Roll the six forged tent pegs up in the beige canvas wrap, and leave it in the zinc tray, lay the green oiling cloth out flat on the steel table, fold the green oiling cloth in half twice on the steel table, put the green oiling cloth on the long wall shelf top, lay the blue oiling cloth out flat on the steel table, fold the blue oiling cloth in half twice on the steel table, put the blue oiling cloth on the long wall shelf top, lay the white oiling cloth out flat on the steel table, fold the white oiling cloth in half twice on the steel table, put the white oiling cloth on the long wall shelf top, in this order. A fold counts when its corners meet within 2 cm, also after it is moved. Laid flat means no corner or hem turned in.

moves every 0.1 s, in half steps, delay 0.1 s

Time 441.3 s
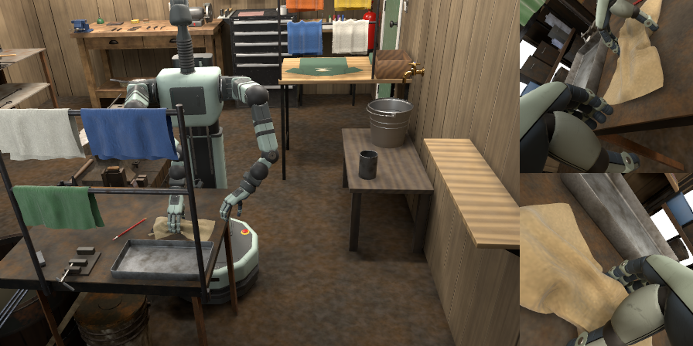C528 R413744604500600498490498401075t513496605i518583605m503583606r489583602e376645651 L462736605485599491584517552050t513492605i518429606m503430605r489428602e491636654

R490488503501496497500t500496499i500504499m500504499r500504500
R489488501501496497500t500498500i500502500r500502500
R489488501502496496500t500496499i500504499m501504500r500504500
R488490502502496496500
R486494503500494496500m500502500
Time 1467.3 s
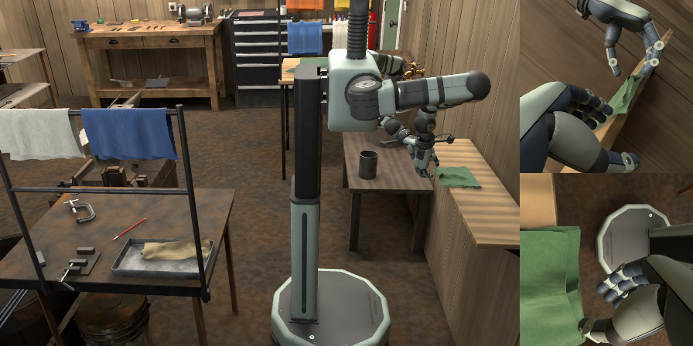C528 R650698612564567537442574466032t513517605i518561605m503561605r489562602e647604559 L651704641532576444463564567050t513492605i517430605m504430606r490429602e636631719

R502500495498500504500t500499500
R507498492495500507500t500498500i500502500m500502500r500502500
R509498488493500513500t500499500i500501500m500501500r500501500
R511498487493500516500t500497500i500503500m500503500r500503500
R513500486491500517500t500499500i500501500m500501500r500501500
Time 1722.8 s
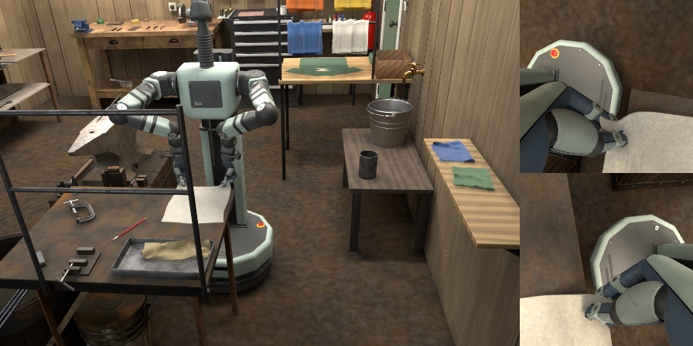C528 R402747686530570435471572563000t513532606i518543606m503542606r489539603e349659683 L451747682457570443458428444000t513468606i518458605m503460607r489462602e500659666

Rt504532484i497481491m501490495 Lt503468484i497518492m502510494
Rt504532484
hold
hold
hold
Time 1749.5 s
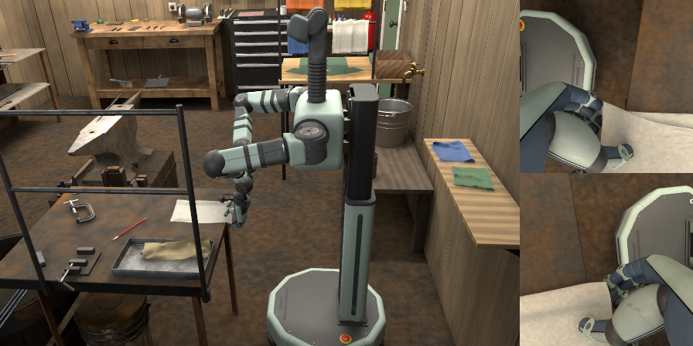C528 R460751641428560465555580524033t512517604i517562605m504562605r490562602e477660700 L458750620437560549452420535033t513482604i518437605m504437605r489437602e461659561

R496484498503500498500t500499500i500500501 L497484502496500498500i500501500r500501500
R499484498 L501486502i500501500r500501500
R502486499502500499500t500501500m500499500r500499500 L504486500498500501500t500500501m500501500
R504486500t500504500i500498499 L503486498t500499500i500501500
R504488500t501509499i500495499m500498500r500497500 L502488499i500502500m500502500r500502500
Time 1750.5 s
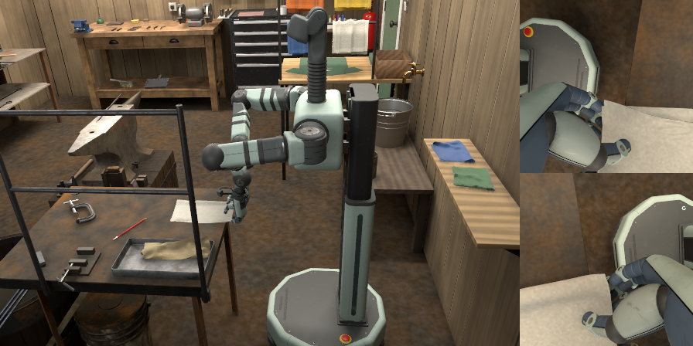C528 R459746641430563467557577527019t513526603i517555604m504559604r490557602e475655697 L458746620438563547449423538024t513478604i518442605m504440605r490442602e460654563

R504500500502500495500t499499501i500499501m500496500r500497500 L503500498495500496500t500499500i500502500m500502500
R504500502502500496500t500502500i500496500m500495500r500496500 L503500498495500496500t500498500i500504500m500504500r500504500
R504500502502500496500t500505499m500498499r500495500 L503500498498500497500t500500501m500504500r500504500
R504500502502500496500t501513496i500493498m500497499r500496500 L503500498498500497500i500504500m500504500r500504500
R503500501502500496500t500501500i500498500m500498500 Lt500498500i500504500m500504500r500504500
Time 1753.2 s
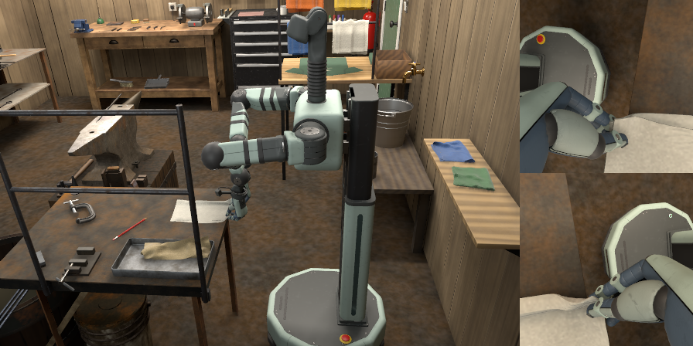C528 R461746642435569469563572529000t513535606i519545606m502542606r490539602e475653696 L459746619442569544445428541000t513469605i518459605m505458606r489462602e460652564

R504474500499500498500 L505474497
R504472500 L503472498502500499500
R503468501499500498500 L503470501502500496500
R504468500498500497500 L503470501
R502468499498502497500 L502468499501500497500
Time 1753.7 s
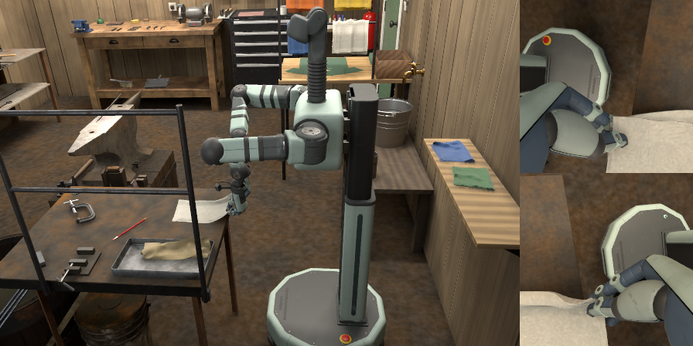C528 R462739642436570468564571529000t513535606i519545606m502542606r490539602e475647698 L460739619444570544443429541000t513469605i518459605m505458606r489462602e460647562

R502468499 L502468499501498497500
R500464500498502497500e505484509 L500464500501496497500
R500462500498504497500 L502462499502496496500
R498462501498504497500 L498462501502496496500
R499464498498504497500 L497464499501496497500
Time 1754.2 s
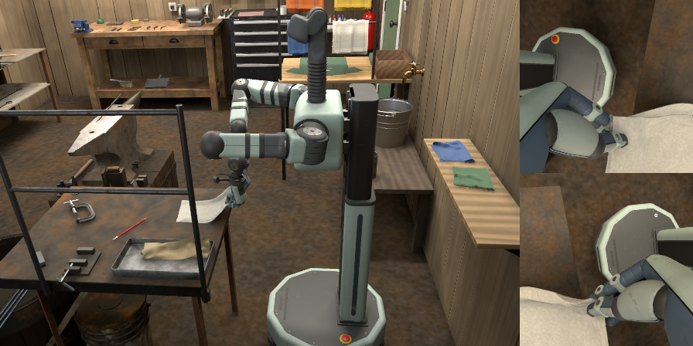C528 R461731642437571469567570526000t513535606i519545606m502542606r490539602e476643700 L460731619445571544440430539000t513469605i518459605m505458606r489462602e461641560

R498472501498504497500 L497470499500496496500
R497478502496504498500 L497476499502496495500e503496489
R494484501498504497500 L494486501502496495500e500504484
R490488499497504495500 L491490500502496495500e501500490
R484492500497506495500 L485492502502494495500
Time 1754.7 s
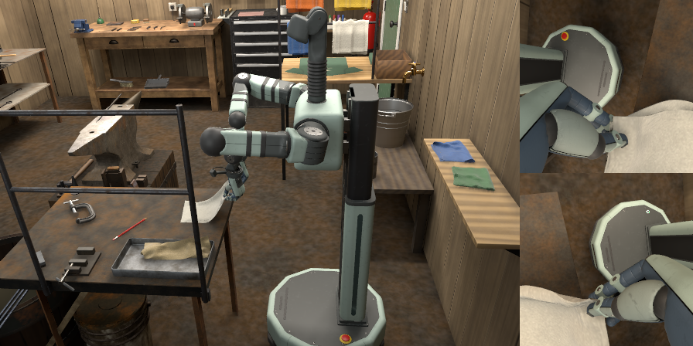C528 R460724642439573469570568522000t513535606i519545606m502542606r490539602e478638702 L459724619447573543436432536000t513469605i518459605m505458606r489462602e462638557

R480494502497506495500 L479492503502494495500
R479494503497504495500 L478494501502496495500
R479496503497504495500 L479498500502496495500
R485498502 L487498501
R491500500501502497500 L491498500502498499500
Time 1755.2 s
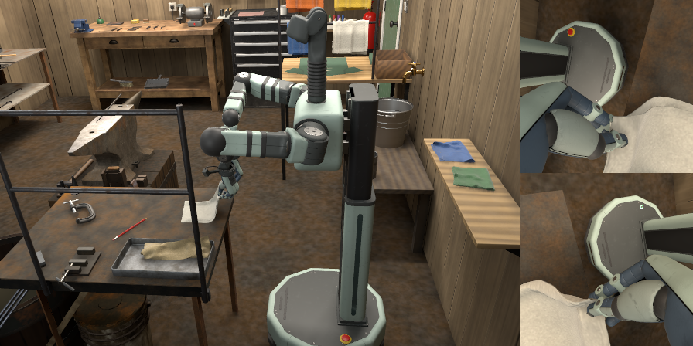C528 R454723643441575470574565516000t513536606i519545606m502542606r490539602e478638703 L453723620449575541431435532000t513469605i518459605m505458606r489462602e462637556

hold
hold
R503498501
hold
hold
hold
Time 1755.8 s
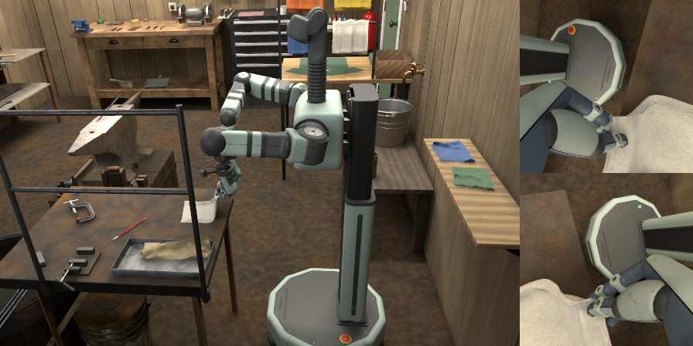C528 R453723643442576471575564516000t513536606i519545606m502542606r490539602e478638702 L452722620449575542430435531000t513469605i518459605m505458606r489462602e462637556

R497498499 L500500500499498498500
R493498499 L497500499
R487500501 L490502499499498498500
R478502501499498498500 L483502498499498498500
R472502500500498496500 L479504500498496497500
R469504499500498496500 L477506499500494496500
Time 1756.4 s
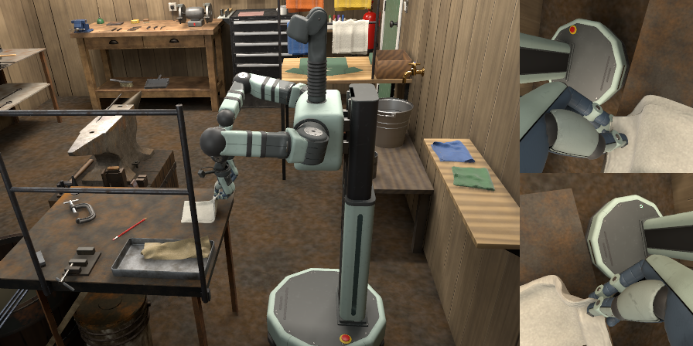C528 R449723643443576470576563517000t513536606i519545606m502542606r490539602e477638701 L449723620449576540429437530000t513469605i518459605m505458606r489462602e462638557

R469506499500500496500 L476508498500494496500
R470508501500500496500 L477508497
R473510501 L477510499499496498500
R473512501501500497500 L478514501500496496500
R473514501500500496500 L478516501500496496500
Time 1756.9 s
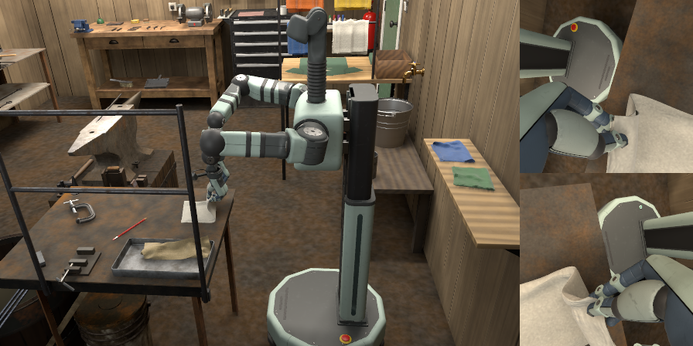C528 R442725643446578470578560517000t513536606i519545606m502542606r489539602e476639698 L443726620450578538425439528000t513469605i518459605m505458606r489462602e461639559

R475516500 L478518498500496496500
R475520500501500497500 L478520498498496497500
R478522501501500497500 L479522500498496497500
R479526503500500496500 L479522500500496496500
R480526502500500496500 L481524499501496497500
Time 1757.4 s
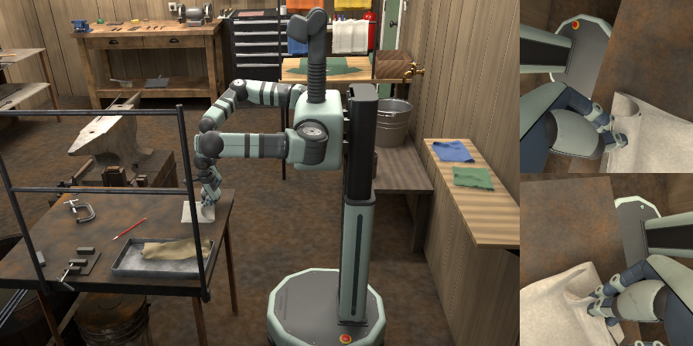C528 R434731643449581470580557517000t513536606i519545606m502542606r489539602e473643691 L436732620453581535422443525000t513469605i518459605m505458606r489462602e460644563

R482526501 L484524500501496497500
R487522501501500497500 L486520499
R494516501 L491514500499498498500
R497508502 L496508500
hold
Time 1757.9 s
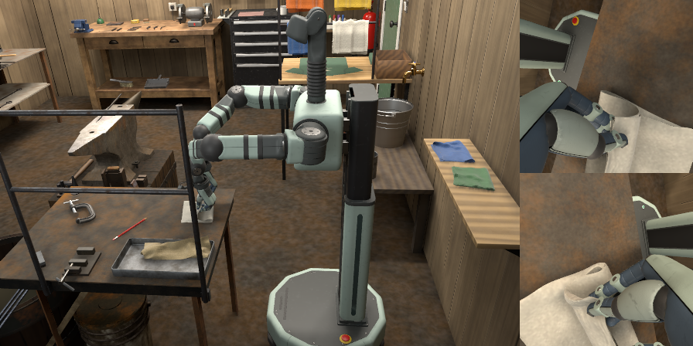C528 R430737643452582470582555518000t513536606i519545606m502542606r489539602e472647686 L432737620454582534420445523000t513469605i518459605m505458606r489462602e460647567

R503500501
hold
hold
R500500500 L501500497
R498500501 L499500498
R494502501 L495502498499498498500
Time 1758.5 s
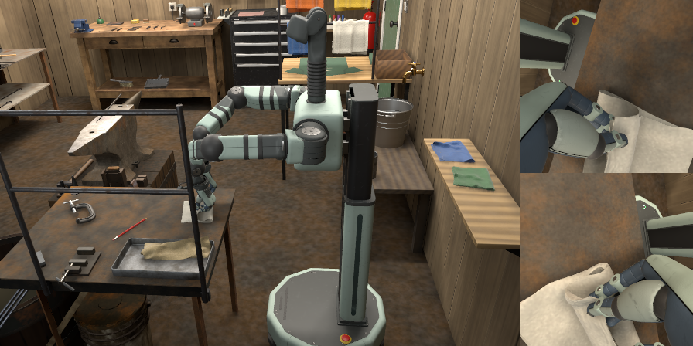C528 R429738643452582470582555518000t513536606i519545606m502542606r489539602e472647685 L431738620454582534420445523000t513469605i518459605m505458606r489462602e460647567

R489504501501500497500 L491504500
R487506501 L488506500498498497500
R484508500501500497500 L487508498
R482508501501500497500 L486508499501498497500
R482508501501500497500 L486508499501496497500
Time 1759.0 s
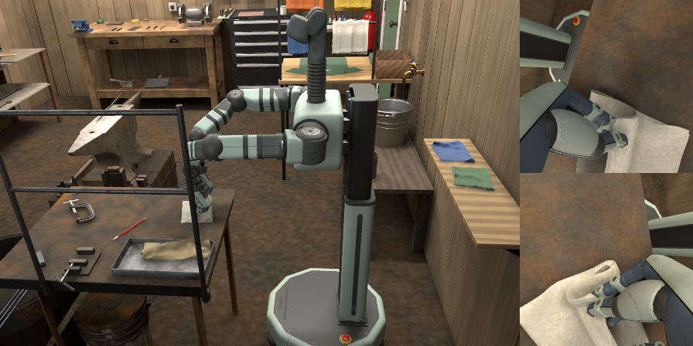C528 R425740643454584470583552518000t513536606i519545606m502542606r489539602e471650679 L427740620455583532418447522000t513469605i518459605m505458606r489462602e460649571

R482508501501502497500 L486508499498496497500
R485508502501502497500 L486508499
R488506502 L488506500499498498500
R489504501502500499500 L491504500
R493502499 L495502498499498498500
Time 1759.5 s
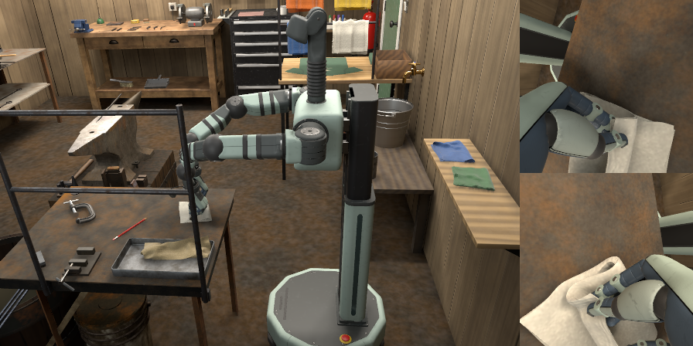C528 R420742643456585471585550518000t513536606i519545606m502542606r489539602e471653671 L423742620457585531416450521000t513469605i518459605m505458606r489462602e461651576

R497500499 L497500499
hold
hold
hold
R503498501
hold
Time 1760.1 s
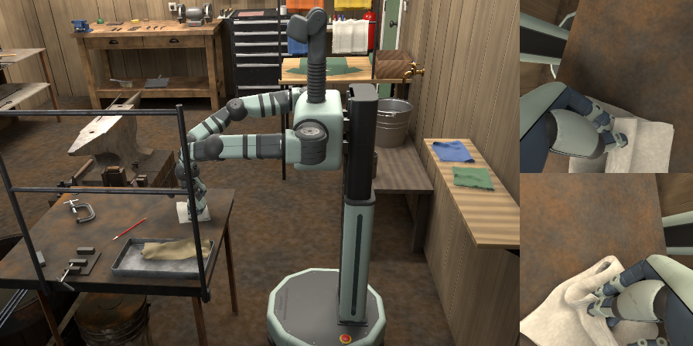C528 R420743643456585471585550518000t513536606i519545606m502542606r489539602e471654669 L423742620457585530416450520000t513469605i518459605m505458606r489462602e461652577

hold
Ri496478489 L502498499
R503498501t502525489i497483492m502494496r500502501 Lt502475489i498512494m499507495r500497500
R501496502t501513495i498490496m502496498r500502500 L500496500t501486496i499504498m499502498r500496500
R500496500t500500499i499498499m501502499r500506500 L497496499t500498499i499495500m499496499r500491500
R498496501t500501499i500496499m501499499r500502500 L497496499t499495499i498498500m500500499r500496500
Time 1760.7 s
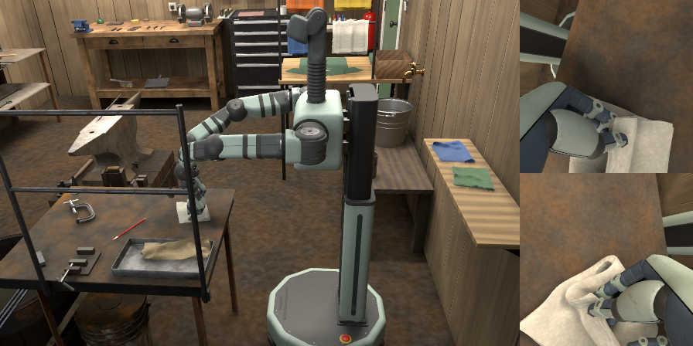C528 R419742643456585471585550518000t513535605i518545606m502544606r489541602e471654668 L422742620457585530416450520001t513469605i518456606m503456606r489458602e461652578

R500496500t500499499i499499499m501502499r500504500 L499496498t500499499i499497499m500497499r500495500
R500494500t500501498i499498498m501500499r500501500 L500494500t500498499r500498500
R500494500t501498498i499502498m501503499r500505500 L498494501t500502499i499495499m500494499r500495500
R499494498t501502498i500502498m501500499r500501500 L498496501t500501499i499497500m500498500r500498500
R499496498t501499499i500506497m501504500r500504500 L498496501t500505500i500496501m500497501r500496500
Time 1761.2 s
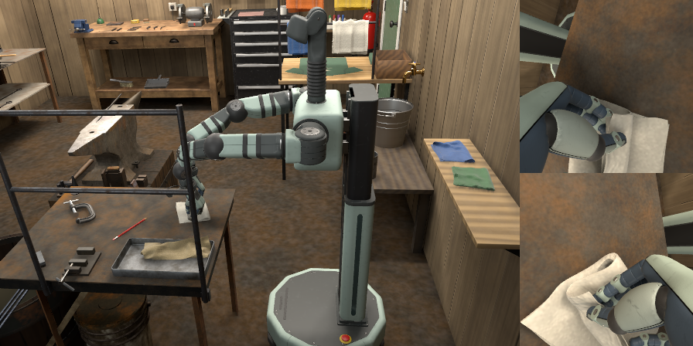C528 R417741643456585471585550518001t512532604i517545605m504546605r489546602e472655666 L421741620457585530416450520006t512469604i517450605m503450605r489451602e461652579

R499496498t501495499i500510498m500506501r500506500 L498494501t500507500i501495500m500495500r500493500
Rt501491499i500512499m499509500r500509500 Lt500509500i501493500m500492500r500491500
Rt500490501i500509502m499509500r500509500 L501498502t500507500e501494511
Rt500495501i500503502m500504500r500505500 Lt500502500i500499500m500499500r500499500e501490511
R503496501t500495502i500503502m500505501r500505500 L501496502t500503500i500498500m500498500r500498500
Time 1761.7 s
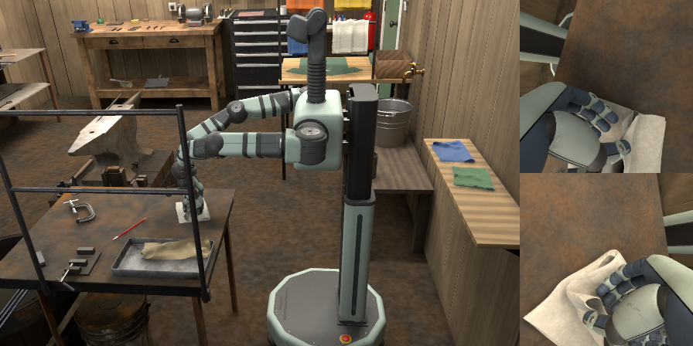C528 R417741643456585471585550518022t513522604i517558605m503556605r489556602e472655665 L420741621457585530416450520022t512478604i518443605m503443605r489443602e461650580

R500494500t500497501i500501501 L500496500
Rt500495500i500504500m500505500r500505500 L499496498t500505500i500495500m500495500r500495500
R500496500t500499500i501500500m500501500r500501500 L499496498t500502500i500498500m500498500r500498500
Rt500497500i500503500m500503500r500503500 L500496500t500504500i500496500m500496500r500496500
L501496502r500498500
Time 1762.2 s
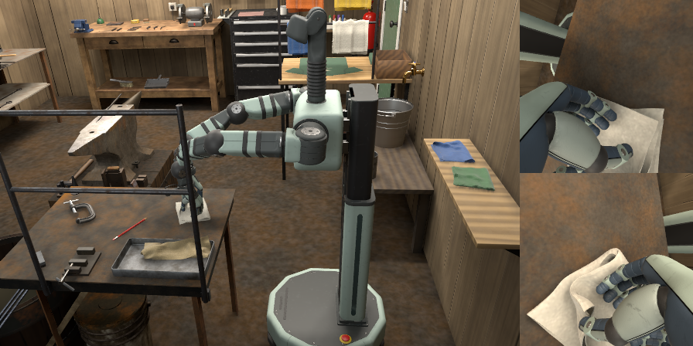C528 R416740643456585471585550518029t513518605i518560605m504560605r489561602e472655663 L419740621457585530416450520029t512481604i518440605m503440605r489439602e461649580

hold
Ri500501500
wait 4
R505496502
R508496502 L504498500
hold
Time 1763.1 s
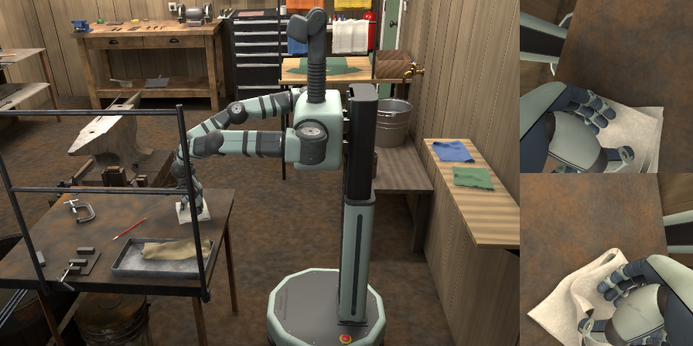C528 R416740643456585471585550518034t513516605i517562605m503563606r489563602e472655663 L419740621457585530416450520035t512484604i518437605m503437605r489437602e461649581

hold
L503498498
hold
hold
R505496502 L505500502
R505494502 L506500503501500502500
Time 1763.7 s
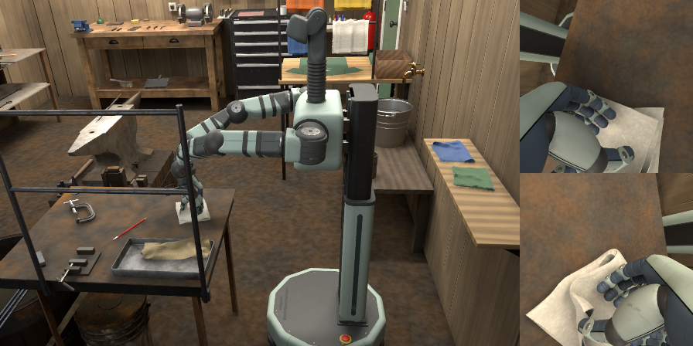C528 R416740643456585471585550518034t513516605i517562605m503563606r489563602e472655664 L419740621457585530416450520035t512484604i518437605m503437605r489437602e461649580

R505492502499500503500 L511500507501498506500
R504490500498500505500 L514500508502496508500
R504488500497500506500 L516500512502496508500
R503488501497498506500 L514502513503496510500
R501488502498498508500 L513502511503496510500
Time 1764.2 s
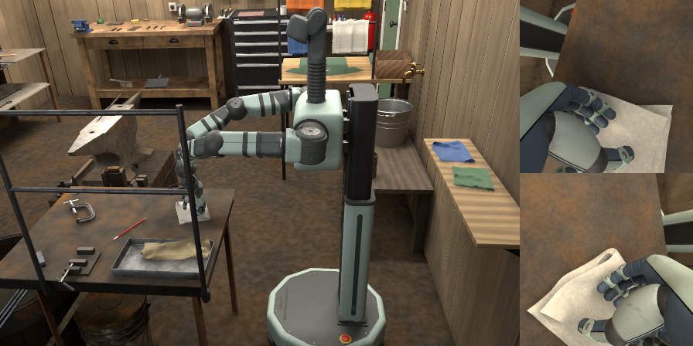C528 R416738643453583470583553517034t513516605i517562605m503563606r489563602e471652670 L422740623452582530418445518035t512484604i518437605m503437605r489437602e461649576

R501488502498498508500 L514502508503496510500
R501490502498500508500 L511502507503496510500
R498492501498500508500 L507502505503498510500
R496494500496500509500 L504502502
R492494502496500509500 L503502501501498502500
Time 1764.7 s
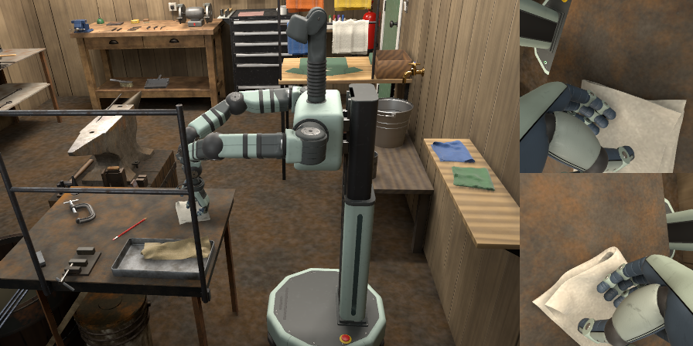C528 R415736643448579468579559517034t513516605i517562605m503563606r489563602e471649675 L423741625444577531423438514035t512484604i518437605m503437605r489437602e460649573

R489494504496502509500 L502502499
R486496503497502511500 L502502499
R486498503497502511500 L502502499
R486498503496502509500 L503502501
R488500502496502509500
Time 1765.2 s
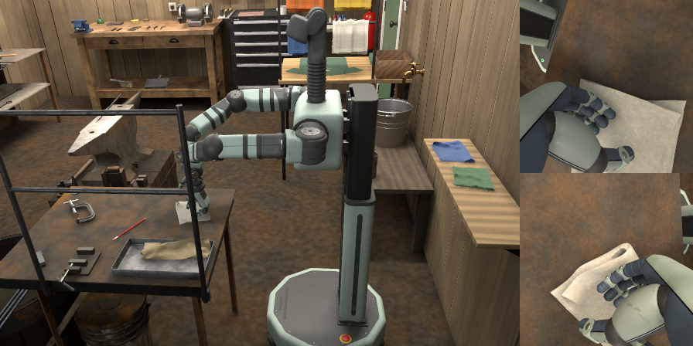C528 R411735644440573466573567514034t513516605i517562605m503563606r489563602e471649680 L423742625443576531423438513035t512484604i518437605m503437605r489437602e460650572

R488502502496502509500
R489506501498502508500
R489508501498500508500
R491508500498500508500
R492508502497502506500
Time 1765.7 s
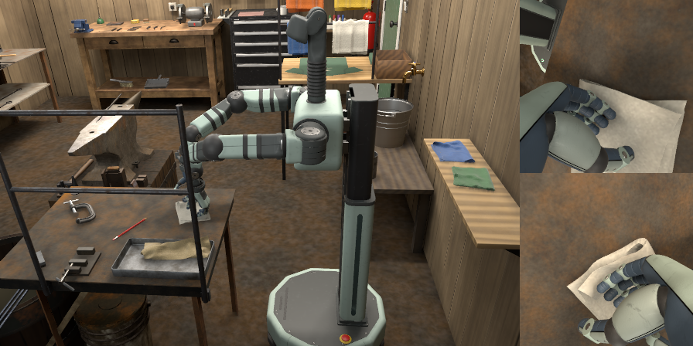C528 R406736644434566465567573511034t513516605i517562605m503563606r489563602e472651682 L423742625443576531423438513034t512484604i518437605m503437605r489437602e460650573

R494508501497502506500
R496510500
R497510499498500505500
R497510499
R498510501498500504500
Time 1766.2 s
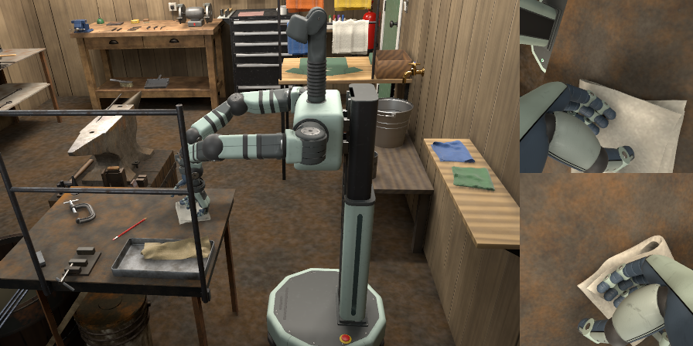C528 R404739644430562464564576509034t513516605i517562605m503563606r489563602e472654683 L423742625443576531423438513034t512484604i518437605m503437605r489437602e460650573

R500508500498500504500
R501506502499502503500
hold
hold
hold
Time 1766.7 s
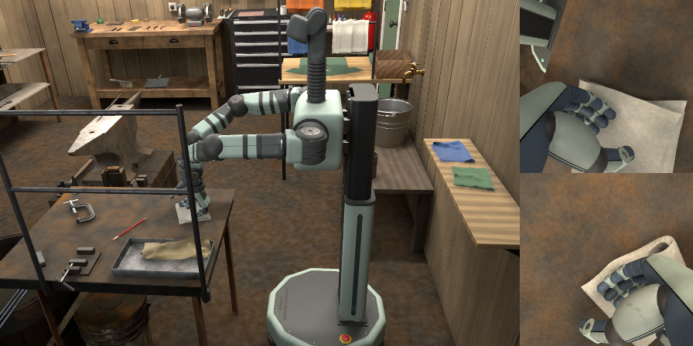C528 R403741644429561464562578508034t513516605i517562605m503563606r489563602e472656683 L423742625443576531423438513034t512484604i518437605m503437605r489437602e460650573

hold
hold
R502498499
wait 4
R502496499 L503496498
R502492499 L503492498
R503488501 L502488499
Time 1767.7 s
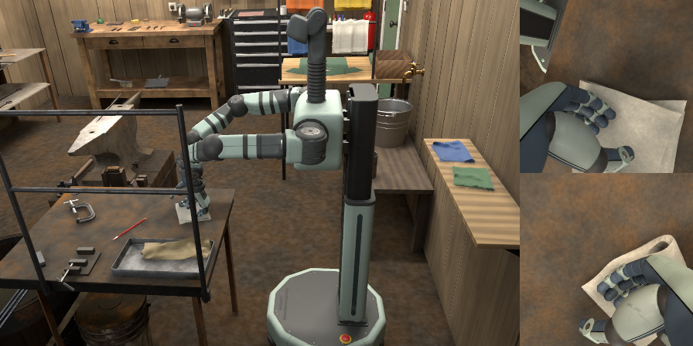C528 R403740644429561464562578508034t513516605i517562605m503563606r489563602e472655683 L424742625443576531423438513034t512484604i518437605m503437605r489437602e460649572

R505486502 L503486501
R506484499t500499500i500501500m500501500r500501500 L504484500t500501500i500499500m500499500r500499500
R506480499 L504480500500502500500
R507478501502498499500 L505478497500504500500t500502500i500498500m500498500r500498500
R512478505503498494500t500496500i500504500m500503500r500504500 L507478489500506500500t501503500i500497500m500497500r500496500
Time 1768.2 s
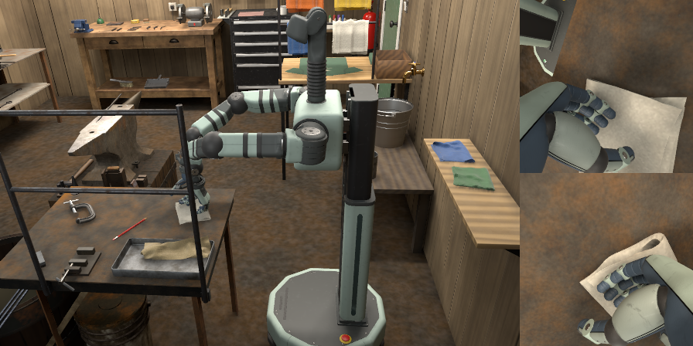C528 R404736644429561464562578508035t513516605i517563605m503563606r489564602e472653685 L424738625444576532423438513036t512485604i518437605m503436605r489436602e460647571

R518476508505498488500t500499500i500501500m500501500r500501500 L510476481501508502500i500498500m500499500r500498500
R525474511505496488500t500496500i500504500m500504500r500504500 L513474470501510502500t500505500i500496500m500496500r500496500
R534472515505496488500t500499500i500501500m500501500r500501500 L517472461502510499500t500502500i500498500m500499500r500498500
R544470521505496488500t500496500i500504500m500504500r500504500e505478525 L519470452502510499500t500504500i500496500m500496500r500496500
R548470524505496488500t500499500i500501500m500501500r500501500e507482528 L519468448501510502500t500501500i500499500m500499500r500499500
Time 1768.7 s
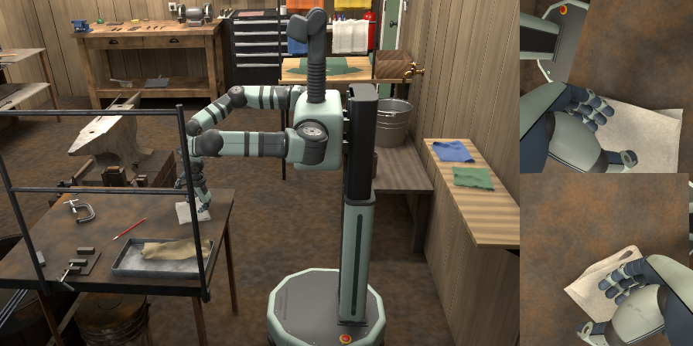C528 R410730647436569465569571513042t512513605i517567605m503567606r489567602e472647686 L427731618446576537424437519044t513489604i518432605m503433605r489432602e461642563

R546474524506498490500t500496500i500504500m500504500r500504500 L519470448500508500500t500504500i500496500m500496500r500496500
R541478520504498491500t500499500i500501500m500501500r500501500 L517474453502508499500t500501500i500499500m500499500r500499500
R528482514503498494500t500496500i500504500m500504500r500504500 L514480467t500504500i500496500m500496500r500496500
R519488510t500493500i500506500m500506500r500506500 L509488479500502500500t500505500i500495500m500495500r500495500
R510494506 L504494491
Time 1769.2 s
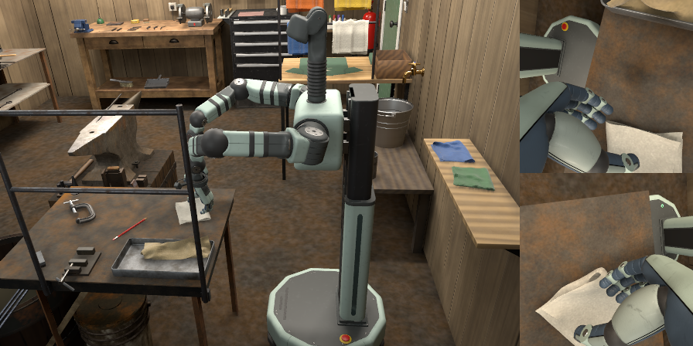C528 R420725652443575466574565517050t512508605i518571605m503571606r489572602e474642694 L431725607448575541426437523053t512493604i518428605m503428605r489428602e464636549

L503498498
hold
hold
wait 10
R508498502502496499500i500501500m500501500r500501500 L503498498
R516496507503492498500t500498500i500502500m500503500r500502500 L507498496
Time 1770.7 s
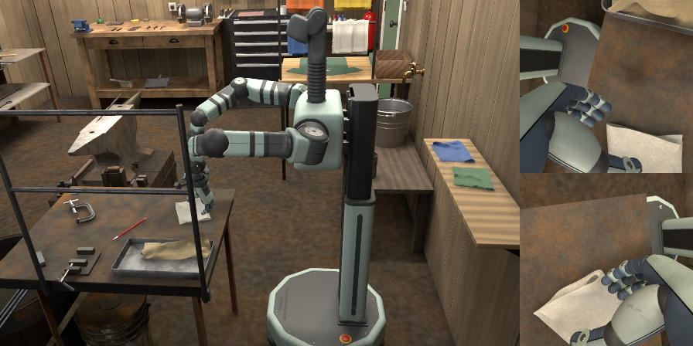C528 R420724653443575466574565517060t512503605i518575605m503575606r489576602e475641695 L431725606449575541426437523059t512496604i518425605m503425605r489424602e464635548

R526492513507486496500i500502500 L510498494500502500500t500501500m500499500r500499500
R536490519509480495500t500498500i500502500r500502500 L514496492
R545490523511474496500t500497500i500503500m500503500r500503500 L517496490501502502500i500499500
R549490525513472495500m500502500 L522496490
R548490524515470494500t500496500i500504500m500504500r500504500 L522496490500502500500t500501500m500499500r500499500
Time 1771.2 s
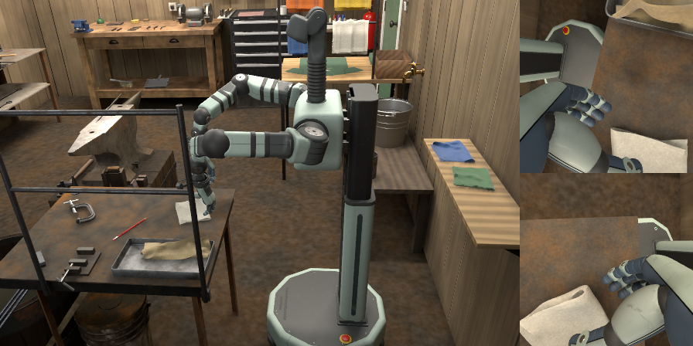C528 R428723656451579464573560532066t512500605i518578605m503579606r489579602e476637698 L433724604449575542426437524061t512497604i518424605m503424605r489423602e465634546

R547490522515468494500i500502500m500502500 L521496488500502500500
R544492521515468494500t500496500i500504500m500504500r500504500 L519498489i500499500
R538492518514470492500i500502500 L519498489500502500500
R533494514514470492500t501496499i500504499m500505499r500504500 L520498491t500501500m500499500r500499500
R529494511515468494500t501498500i500502500m500503500 L520498491500502500500
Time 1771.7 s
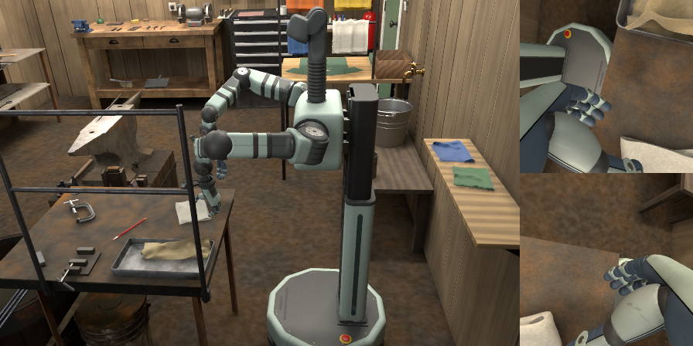C528 R440721662466587463563550560077t512494605i518584605m503584606r489584602e478631698 L439724602449575543427436525062t512498604i518423605m503423605r489423602e467634541

R523496508515468494500t500496499i500504499m500504500r500505500e496480468 L517498490501502502500i500499500
R516496505515470494500t500499500i500501500m500501500r500501500e495476459 L517496490501502502500
R512498500513470495500t500498499i500502499m500502499r500502500e496480461 L517496490500502500500t500501500m500499500
R509498500512468498500 L517498490
R506500499511466499500m500502500 L517498493500502500500i500499500r500499500
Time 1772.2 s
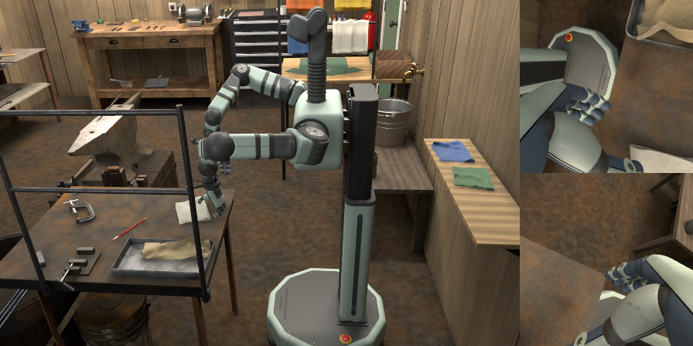C528 R445721664482593468545537581081t513491604i518587605m503588605r489589602e477625691 L443723599450575544428436526064t512499604i518422605m503422605r489422602e468633538

R505502497509466500500t500499500 L518496492
R507502496509466500500i500503499 L518496492t500501500m500499500
R506502494509468500500 L518498492500502500500
R504504495509468500500 L516498491i499499500r500499500
R503504494509466500500 L516498491
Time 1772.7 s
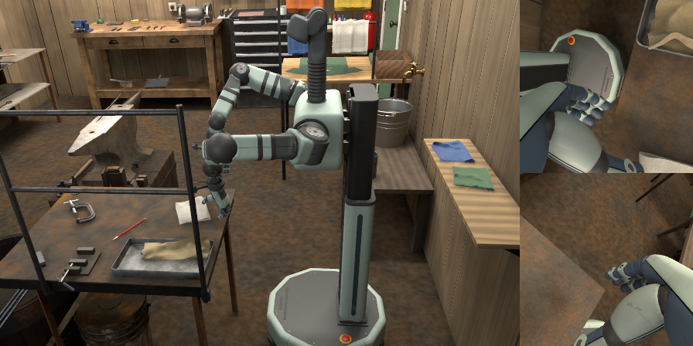C528 R447721663492596472517528594081t513489603i518587605m503590605r489590602e477623684 L447723597450574545428436527066t512500604i518422605m503421605r489421602e470633534

R503504494512466500500 L515498494i500499500
R503506494512468500500 L515496494501502502500t500501500
R503506494509468500500 L513496495m501499500
R502506492509466500500 L513498495500502500500
R502506492509466500500 L511498496m500499500r501499500
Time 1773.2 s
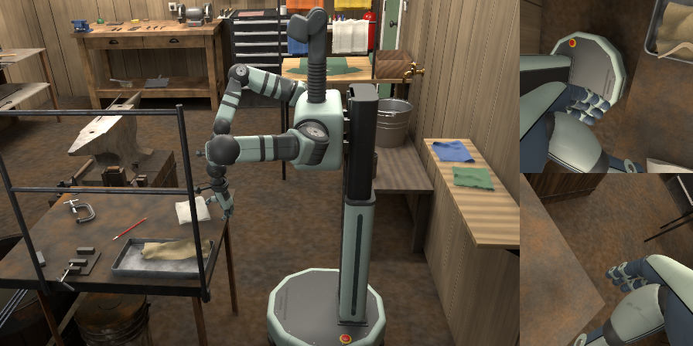C528 R447723661500598481488519597081t513490603i518588605m503590605r489590602e476622676 L451722594450574546429435528068t512501604i518421605m503421605r489420602e472633531

R500508491509468500500 L510498497
R496508489508468502500 L508498498r500499500
R493508483507466505500 L508498498
R489508481506466506500 L508498498
R483510478505466504500 L508498498500502500500i500499500
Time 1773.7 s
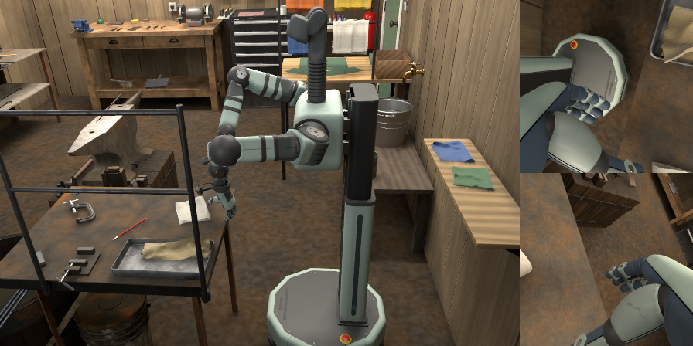C528 R446725658504599490458511590081t513490603i518588605m503590605r489590602e476622669 L453722593451574546429436528069t512501604i518421605m503420605r489419602e473632530

R478514473505466504500 L508498498
R473514469506466506500 L506498499
R470514467506466506500 L506498499
R470514467505466504500 Lt501501500m500499500
R470516467505466504500e496524484 L504500500
